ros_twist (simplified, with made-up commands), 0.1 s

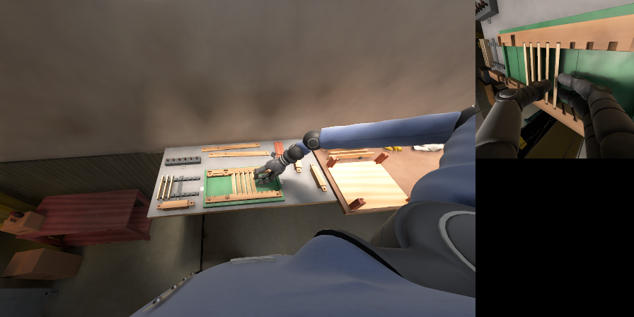R 564 -266 69, 11 60 -80, -15 -78 -61, 10, tips 0 -17 176, 15 15 178, -15 16 178. Base. Head -15 50. Camera 129 -30 837, 61 -16 -77, -26 -97 0

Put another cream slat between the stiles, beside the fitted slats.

twist: {linear: {x: 0.035, y: 0.186, z: 0.037}, angular: {x: -0.24, y: 0.10, z: 0.00}}
gripper: {position: 0.011}
thumb: {thumb_x: 0.000, thumb_y: 0.000, thumb_z: 0.000}
index: {index_x: 0.000, index_y: 0.000, index_z: 0.000}
middle: {middle_x: 0.000, middle_y: 0.000, middle_z: 0.000}
cmd_vel: {linear: {x: 0.001, y: 0.001}, angular: {z: 0.01}}
head: {pan: 0.00, tilt: 0.00}
